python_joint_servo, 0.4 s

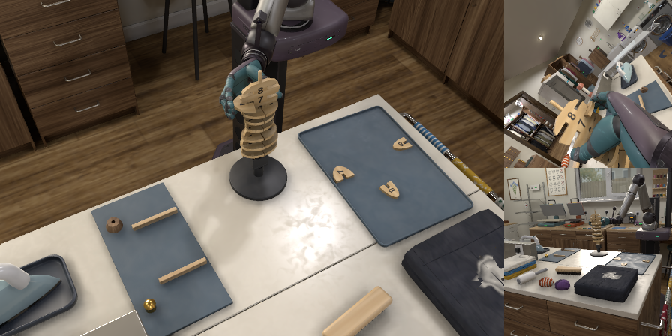R joints 29 25 -23 131 -8 -67 101, 446 -353 1156, 100 -9 0, -9 -99 4, 95, tips 16 -4 124, 20 109 122, 4 103 124, -12 108 121, -27 103 103. Torso joints 714. Base. Camera 1200 -830 1950, -56 35 -75, 51 86 1
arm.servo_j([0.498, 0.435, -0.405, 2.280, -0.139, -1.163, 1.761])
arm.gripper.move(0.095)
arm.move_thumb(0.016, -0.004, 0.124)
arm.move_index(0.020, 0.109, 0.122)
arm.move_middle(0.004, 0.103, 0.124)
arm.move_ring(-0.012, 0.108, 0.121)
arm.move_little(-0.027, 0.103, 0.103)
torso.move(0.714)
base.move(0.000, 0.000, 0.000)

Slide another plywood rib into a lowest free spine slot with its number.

arm.servo_j([0.498, 0.437, -0.406, 2.277, -0.137, -1.164, 1.759])
arm.gripper.move(0.096)
arm.move_thumb(0.015, -0.019, 0.121)
arm.move_index(0.021, 0.108, 0.123)
arm.move_middle(0.004, 0.109, 0.124)
arm.move_ring(-0.012, 0.110, 0.120)
arm.move_little(-0.028, 0.107, 0.101)
